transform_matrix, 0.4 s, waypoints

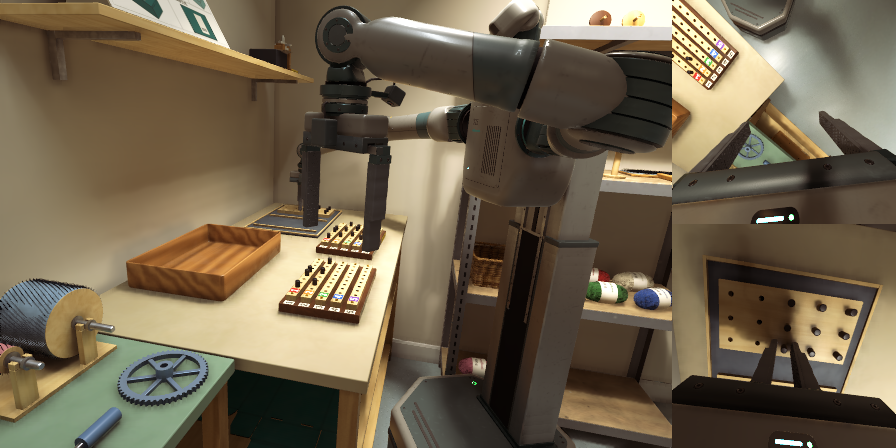R 540 -753 817, 0 0 -100, -93 38 0, 25. L 603 458 1066, 0 0 -100, -50 87 0, 128. Base. Camera 708 1022 1229, -17 -95 -26, -99 16 5
right matrix: -0.380 -0.925 -0.001 0.540 -0.925 0.380 0.002 -0.753 -0.001 0.001 -1.000 0.817; gripper: 0.025
left matrix: -0.865 -0.501 -0.001 0.603 -0.501 0.865 -0.004 0.458 0.003 -0.002 -1.000 1.066; gripper: 0.128
base: 0.000 0.000 0.000

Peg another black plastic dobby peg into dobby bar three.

right matrix: -0.380 -0.925 0.000 0.540 -0.925 0.380 0.001 -0.753 -0.001 0.000 -1.000 0.817; gripper: 0.008
left matrix: -0.865 -0.501 -0.002 0.603 -0.501 0.865 -0.004 0.458 0.004 -0.003 -1.000 1.066
